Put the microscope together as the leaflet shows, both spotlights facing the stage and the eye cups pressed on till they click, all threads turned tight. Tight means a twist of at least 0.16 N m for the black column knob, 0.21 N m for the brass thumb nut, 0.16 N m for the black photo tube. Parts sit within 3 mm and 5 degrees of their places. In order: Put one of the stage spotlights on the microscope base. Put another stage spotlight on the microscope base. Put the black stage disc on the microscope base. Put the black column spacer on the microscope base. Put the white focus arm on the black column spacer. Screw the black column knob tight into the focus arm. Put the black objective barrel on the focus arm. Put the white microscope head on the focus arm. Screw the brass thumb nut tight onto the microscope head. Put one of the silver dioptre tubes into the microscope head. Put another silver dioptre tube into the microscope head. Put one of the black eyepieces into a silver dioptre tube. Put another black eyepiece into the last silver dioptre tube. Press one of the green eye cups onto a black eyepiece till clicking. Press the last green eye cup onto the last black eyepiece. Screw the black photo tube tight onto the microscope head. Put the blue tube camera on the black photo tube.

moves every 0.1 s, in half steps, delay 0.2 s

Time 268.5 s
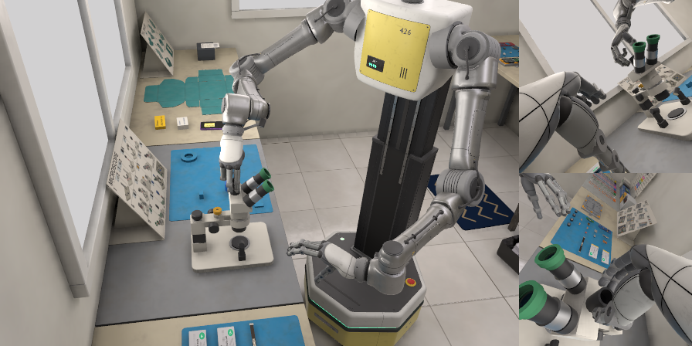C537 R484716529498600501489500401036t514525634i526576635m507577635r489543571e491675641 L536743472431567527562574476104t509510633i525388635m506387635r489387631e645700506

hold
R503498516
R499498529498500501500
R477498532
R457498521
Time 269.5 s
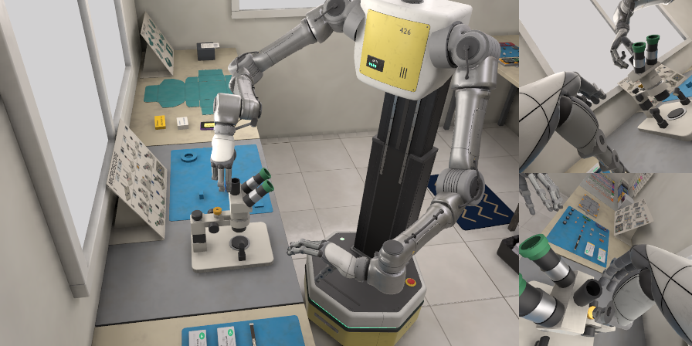C537 R477716527498600500489500401036t514525634i526576635m507577635r489543571e490673640 L536743472431567527562574476104t509510633i525388635m506387635r489387631e645700506

R560496487
R549498518t502509499
R530500559t502510499
R487500551t501503500
R452500520t500499500
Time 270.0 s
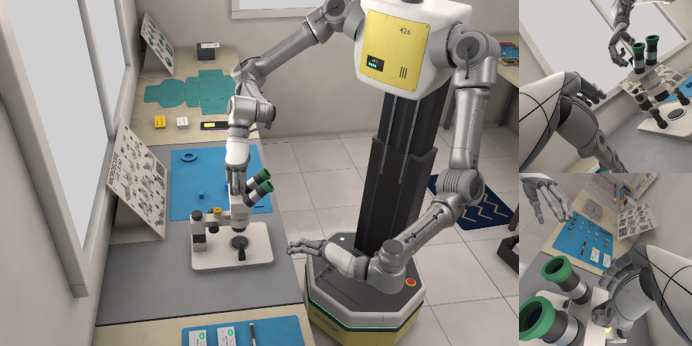C537 R490716528498600500489499401036t514524634i525576635m507577635r489543571e493677644 L536743472431567527562575476104t509510633i525388635m506387635r489387631e645700506

R433500511
R433500511m498492499
R457498475500502500500m499493498
R491496439i499492499m500498500
R527496456m500501500
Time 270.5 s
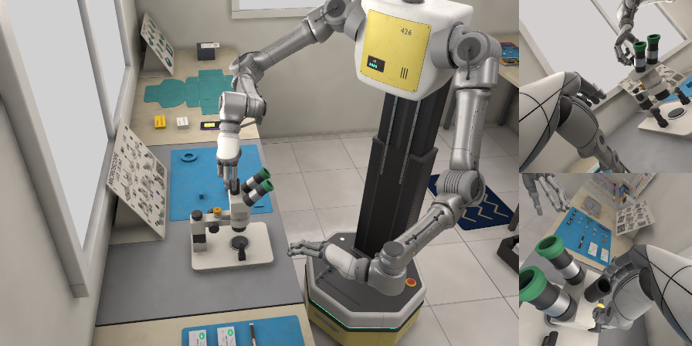C537 R478717533498600500489500401038t514525634i526580636m506576635r489543571e490673644 L536743472431567527562574476104t509510633i525388635m506387635r489387631e645700505

R549498492i500499500
R557498495i500501500m500501500
R557498486t501506500i500501500
R545498520t502510499
R527500558t502510499
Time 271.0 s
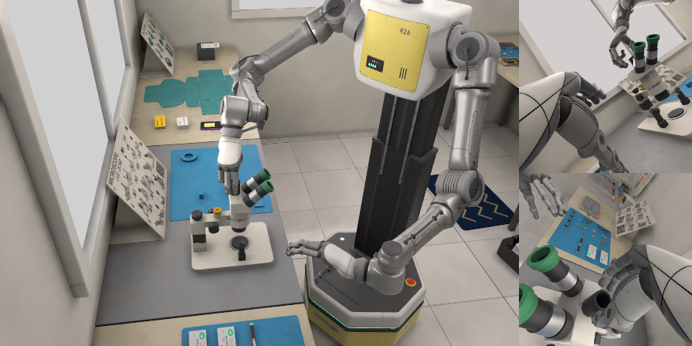C537 R485717525498600500489499401043t513517635i525576635m506577635r489543571e492676638 L536743473431567527562574475104t509510633i525388635m506387635r489387631e645700506

R487500551t500503500
R453498522t500499500
R433498511
R433500511m499492498
R457500475t500499500m499493498
